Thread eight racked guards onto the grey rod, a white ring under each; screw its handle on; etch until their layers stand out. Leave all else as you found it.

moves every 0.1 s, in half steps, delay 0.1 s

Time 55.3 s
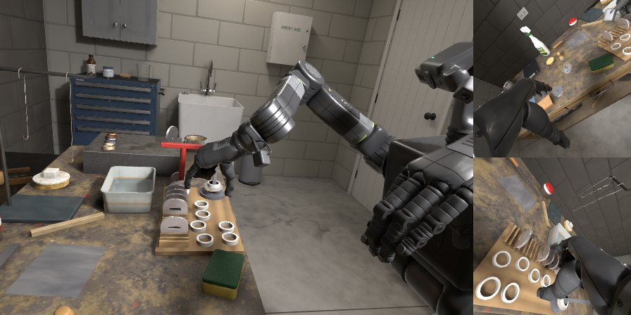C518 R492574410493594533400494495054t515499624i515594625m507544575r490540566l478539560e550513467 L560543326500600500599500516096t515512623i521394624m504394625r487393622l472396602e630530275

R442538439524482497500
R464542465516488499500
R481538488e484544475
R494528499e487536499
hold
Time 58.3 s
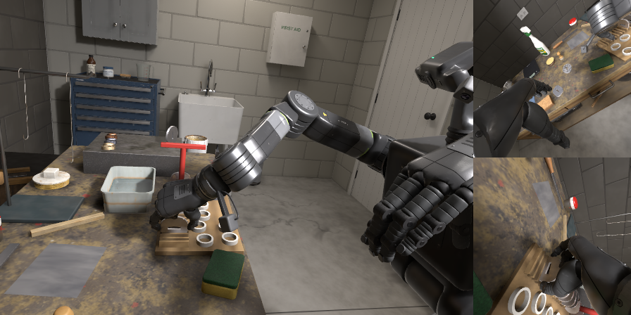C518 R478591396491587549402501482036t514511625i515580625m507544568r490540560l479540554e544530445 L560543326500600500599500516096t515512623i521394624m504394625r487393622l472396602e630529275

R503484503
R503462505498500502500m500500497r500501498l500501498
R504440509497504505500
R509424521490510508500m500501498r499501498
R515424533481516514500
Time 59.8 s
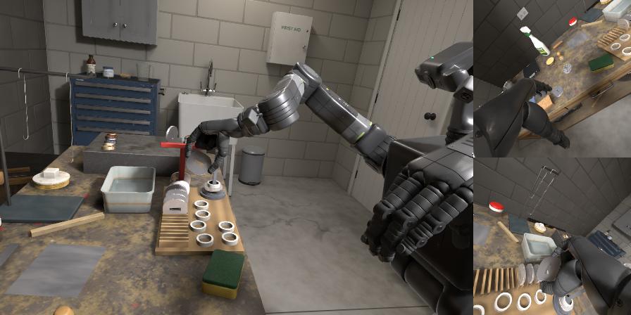C518 R488560423464593503416467543036t514512625i515581625m507545563r490543556l478542550e553512484 L560543326500600500599500516096t515512623i521394624m504394625r487393622l472396602e630530275

R527464566461534529500
R527472566461534529500
R525486566461534527500e524510552
R522498565463534526500
R520504565463534528500
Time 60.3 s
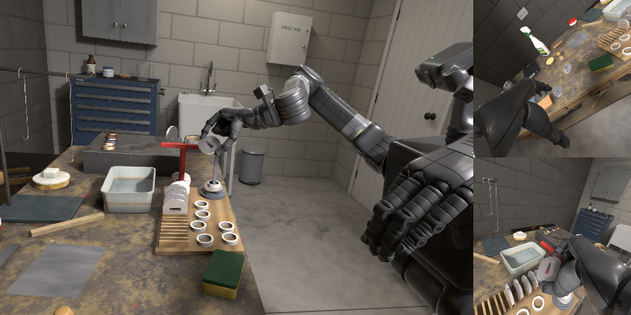C518 R493553438443581487440470574036t515512624i515581625m507545563r490543556l478542550e558514499 L560543326500600500599500516096t515512623i521394624m504394625r487393622l472396602e630530275

R520508565461536529500
R520508563461534527500
R521510561463534526500
R520512553467530526500
R515514542470526523500
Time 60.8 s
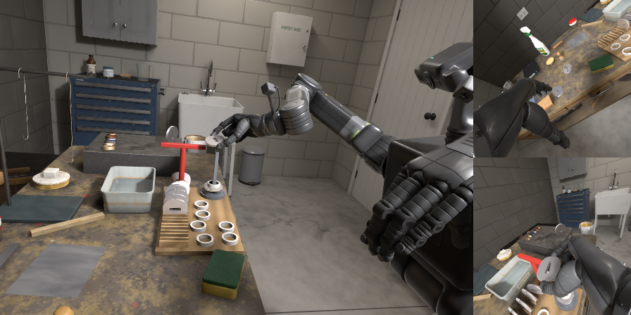C518 R496555452424563483467485593036t515512624i515581625m507545563r490543556l478542550e562520510 L560543326500600500599500516096t515512623i521394624m504394625r487393622l472396602e630530275

R510512527477520515500
R505508515486514509500
R503504503
R502502502498502502500
hold
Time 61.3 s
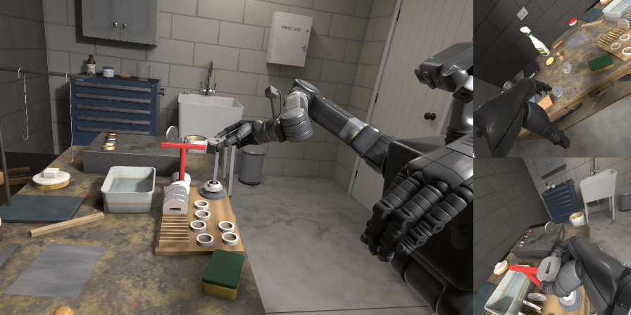C518 R497557458415551486482498598036t515512624i515581625m507545563r490543556l478542550e562525513 L560543326500600500599500516096t515512623i521394624m504394625r487393622l472396602e630530275

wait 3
R504496499
hold
hold
R502498500
hold
hold
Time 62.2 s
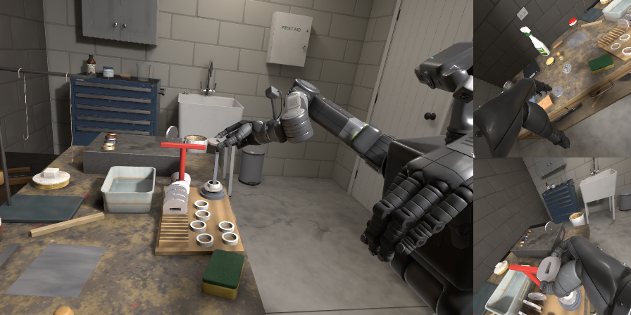C518 R497557457415550486482498598036t515512624i515581625m507545563r490543556l478542550e561525512 L560543326500600500599500516096t515512623i521394624m504394625r487393622l472396602e630530275

R504500501498504500500e498492492
R504506499498506502500e495488487
R506514499e495488485
R504522499500504502500e493492487
R502522502e495498495
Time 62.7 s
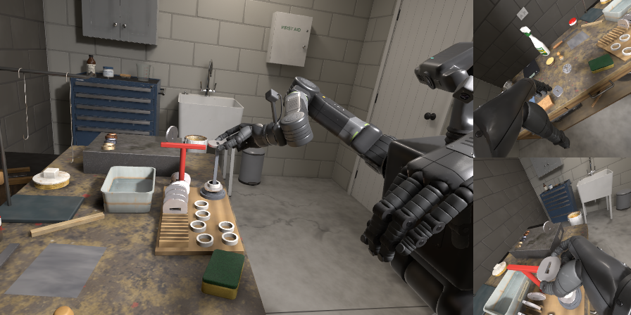C518 R498560457414549488485499599036t515512624i515581625m507545563r490543556l478542550e561523511 L560543326500600500599500516096t515512623i521394624m504394625r487393622l472396602e630530275

R501518504e496504499
R502512502e496506501
Re498502498
R504502499
R504502499
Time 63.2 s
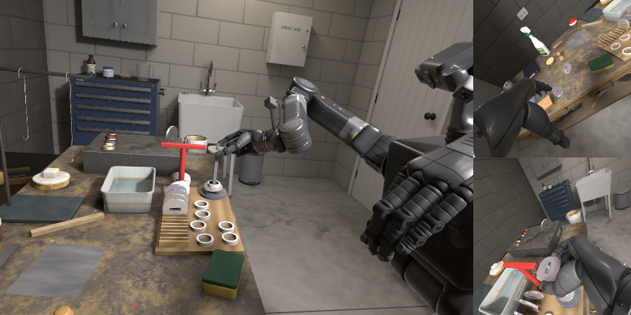C518 R497563457414549488486499599036t515512624i515581625m507545563r490543556l478542550e559524509 L560543326500600500599500516096t515512623i521394624m504394625r487393622l472396602e630530275

R502502500
R502504502
hold
hold
hold
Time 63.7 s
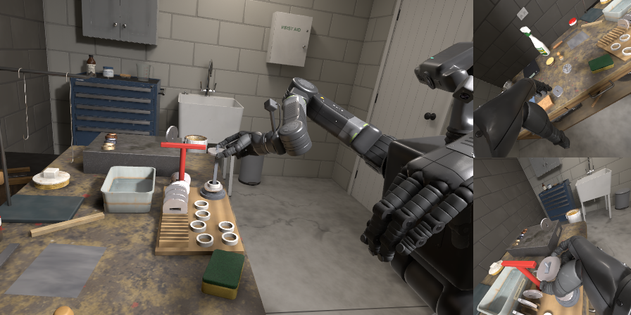C518 R498565457414549488486498599036t515512624i515581625m507545563r490543556l478542550e559524509 L560543326500600500599500516096t515512623i521394624m504394625r487393622l472396602e630530275

R502512502
R502532502
R502560500
R502580500
R502586500
R502580502e476532485
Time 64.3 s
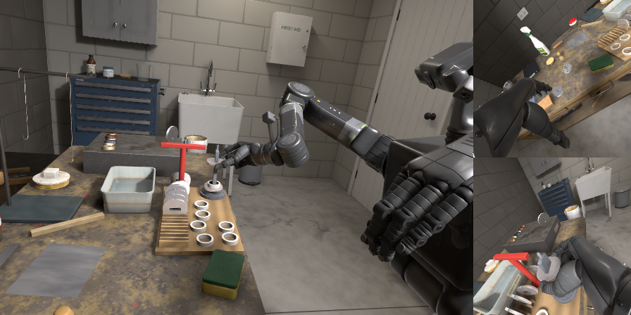C518 R498575457414549489486498599036t515512624i515581625m507545563r490543556l478542550e556529508 L560543326500600500599500516096t515512623i521394624m504394625r487393622l472396602e630530275

R502558502e483526489
R502534502e490516494
Re496510499
R502500502 Le502496500
hold
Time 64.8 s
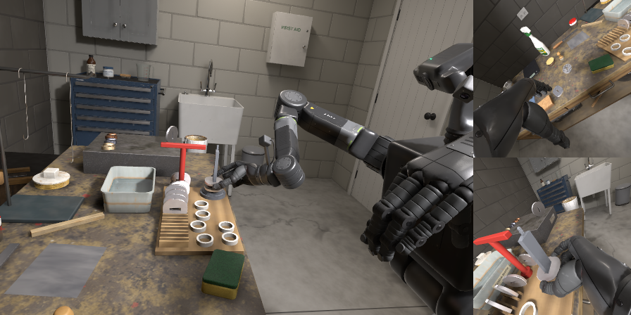C518 R497588457414549488486498599036t515512624i515581625m507545563r490543556l478542550e552535505 L560542326500600500599500516096t515512623i521394624m504394625r487393622l472396602e629530276

hold
hold
hold
Rt502514499i501486499
Rt500505500i500495500
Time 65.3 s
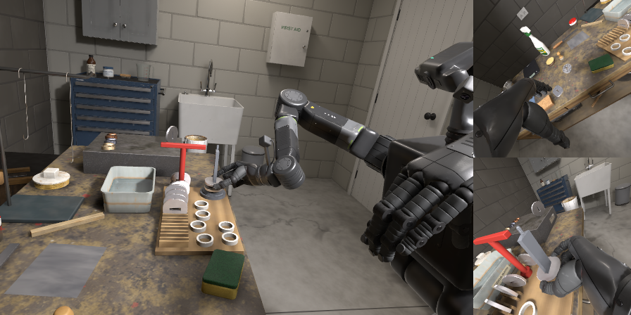C518 R498588457414549489486499599036t515512624i515581625m507545563r490543556l478542550e552534505 L560543326500600500599500516096t515512623i521394624m504394625r487393622l472396602e630530275

Rt500499500i500501500
Rt500499500
Rt500498500i500502500
Rt500498500i500502500
Rt500494500i500505500m500500502r500499501l500499501
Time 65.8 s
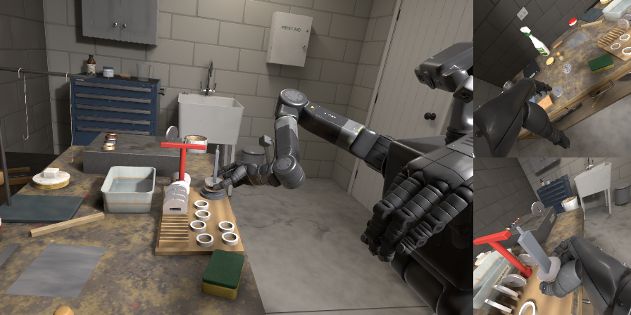C518 R498588457414549488486499599040t515510624i514584626m507545563r490543556l478542550e552534505 L560543326500600500599500516096t515512623i521394624m504394625r487393622l472396602e630530275

Rt501494500i501506500m500499505r500499504l501497503
Rm500500506l500499504
Rt500498500m500500506r500499507l501499503
Rm500500506r500499505l501500505
R504498501r500499505
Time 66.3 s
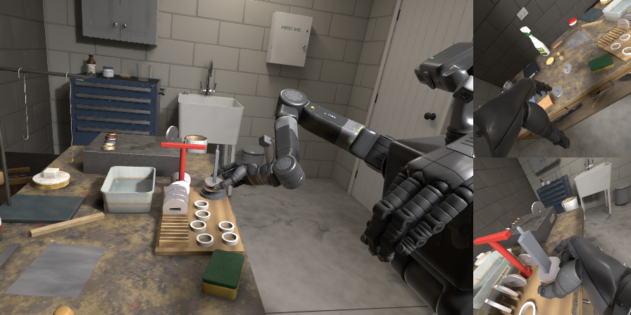C518 R498588457414549488486499599049t515503625i515590626m507544570r490541562l478540555e552534505 L560543326500600500599500516096t515512623i521394624m504394625r487393622l472396602e630530275

R509496502r500500502l500500504
R525490503500498500500m500500501r500500502
R540484504500496498500
R550480495503488493500
R550478483506480489500
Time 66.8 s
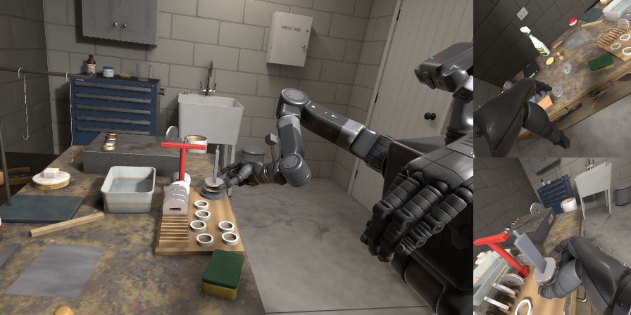C518 R503586457414550487484499599049t515503625i515590626m507544574r490541566l478539559e553533507 L560543326500600500599500516096t515512623i521394624m504394625r487393622l472396602e630530275

R536476468509468484500
R520478453512458479500
R506482435513450477500
R499490418513448475500
R492498395513448475500
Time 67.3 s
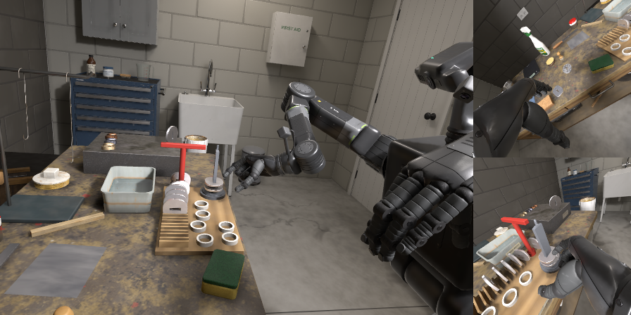C518 R509582446431564468454495589049t515503625i515590626m507544574r490541566l478539559e558528510 L560543326500600500599500516096t515512623i521394624m504394625r487393622l472396602e630530275

R489506382513450475500e474472446
R488512378513452477500
R490518386512456479500
R493528411509466484500
R496532442504476489500
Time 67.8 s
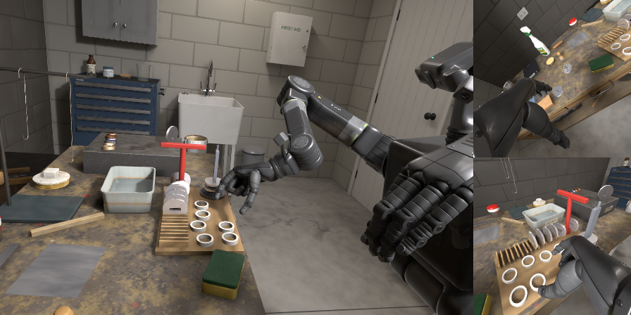C518 R508586418460580454423498564049t515503625i515590626m507544574r490541566l478539559e553523498 L560543326500600500599500516096t515512623i521394624m504394625r487393622l472396602e630530275

R498530472501488494500
R500522492
R502512502
hold
hold
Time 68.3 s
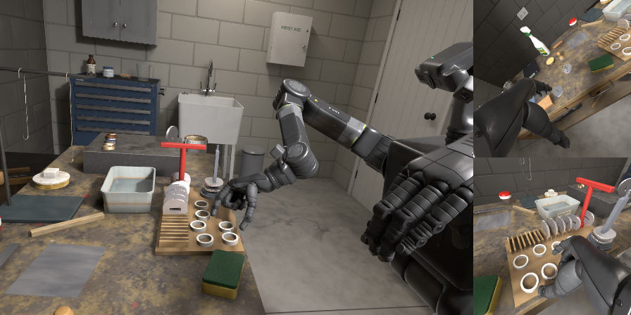C518 R508592412467582453418500557049t515503625i515590626m507544574r490541566l478539559e549526493 L560543326500600500599500516096t515512623i521394624m504394625r487393622l472396602e630530275

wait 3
R500498502
hold
hold
R501498504
hold
hold
R502506502t501505500i500495500
R502514502t501510500i500490500
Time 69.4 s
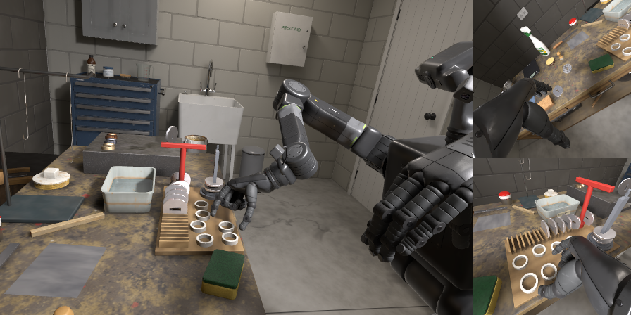C518 R508592412467582453418501558049t515503625i515590626m507544574r490541566l478539559e549526493 L560543326500600500599500516096t515512623i521394624m504394625r487393622l472396602e630530275

R502520502502498500500t500511500i500489500e495506495
R501516504t500510500i500489500e497504495
R501510504t500510500i500488500e498500492
Rt500509500i500493500e499500496
Rt500509500i500494500
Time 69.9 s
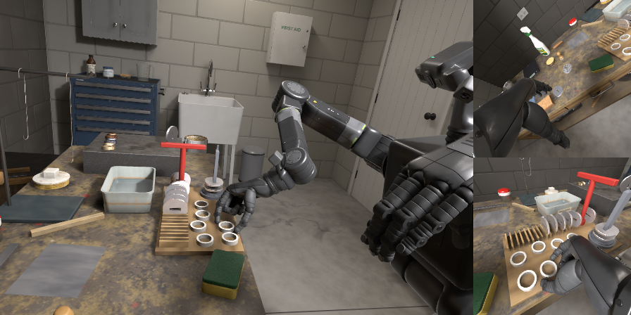C518 R508596412468582453418500557027t516517625i515573626m507544574r490541566l478539559e548527492 L560543326500600500599500516096t515512623i521394624m504394625r487393622l472396602e630529275

Rt499501499i500495499
Rt500506498i501489498m500500498r500500498l501500499
Rt500510498i501485497m500500497r500500497l501500497
R502500502t500512498i501488497m500500497
Rm500500497r500500497
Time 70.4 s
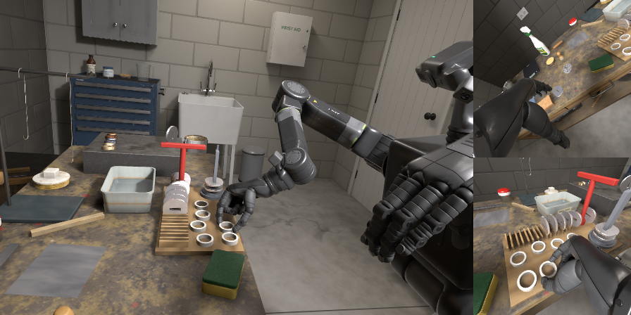C518 R508596412468582453418500557021t516520624i515567625m507544571r490541564l479540557e548527492 L560543326500600500599500516096t515512623i521394624m504394625r487393622l472396602e630529275

Rt500513498m500500497r500500497l500500498
Rt500511498m500500497l500500498
Rm500500497r500500497l500501498
R502498502
R502486502t500511498m500500497r500501497l500501498
R501470504
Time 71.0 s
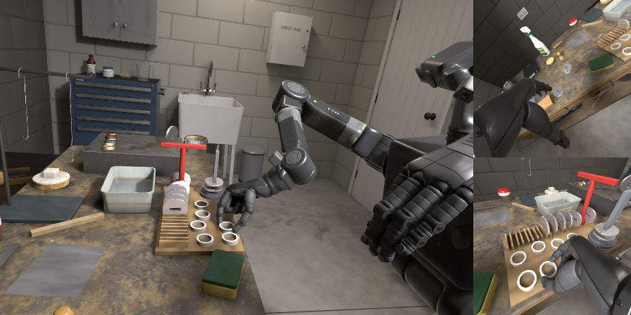C518 R508596412468582453418500557020t516520624i515567625m507544567r490540560l479540554e548527492 L560543326500600500599500516096t515512623i521394624m504394625r487393622l472396602e630529275

R501442512t500508499i501493499m500500497r500501497l500501498
R498422527t500505499i501495499m500501499r500501499
R495408550m500500501
R491402570r500500501l501499501
R488402586m500500502r500500502
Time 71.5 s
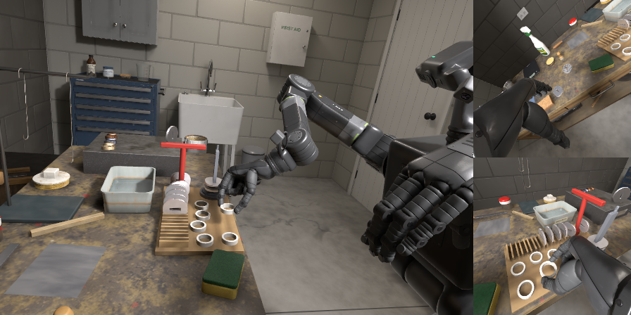C518 R507582417468582453418500557021t516520624i515568625m507545564r490542557l478542552e554521499 L560543326500600500599500516096t515512623i521394624m504394625r487393622l472396602e630529275

R486404595e578490585
R483408600
R483414600
R477428601
R475448600
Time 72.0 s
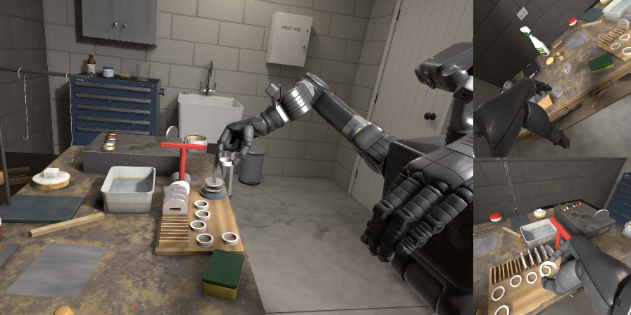C518 R503560439468582453418500557021t516520624i515568625m507545566r490542559l479540553e571520519 L560543326500600500599500516096t515512623i521394624m504394625r487393622l472396602e630530275

R474476587
R476494571e529526531
R485506544
R493506522500502502500
R499504506
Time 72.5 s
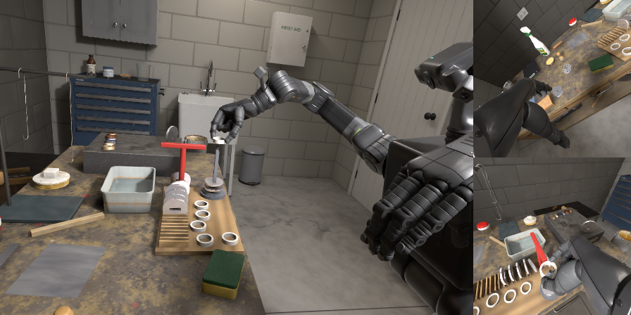C518 R497554457468582453418501557021t516520624i515568625m507545566r490542559l479540553e580527529 L560543326500600500599500516096t515512623i521394624m504394625r487393622l472396602e630530275

hold
hold
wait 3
R502498498
hold
hold
